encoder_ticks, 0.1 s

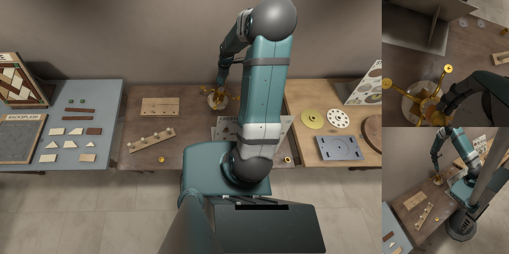R joints -1 43 101 37 -147, 577 -25 270, 50 -32 -80, -68 43 -60, 24, tips 14 27 124, 23 64 125, 6 69 126. Torso joints 823. Base. Head 0 69. Camera -4 173 988, 36 0 -93, 0 -100 0
2041,2538,3194,2466,375,24,14,27,124,23,64,125,6,69,126,823,0,0,2048,2048,2830

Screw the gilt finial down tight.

2034,2557,3157,2478,637,10,18,59,111,21,50,120,5,49,118,823,0,0,2048,2048,2829
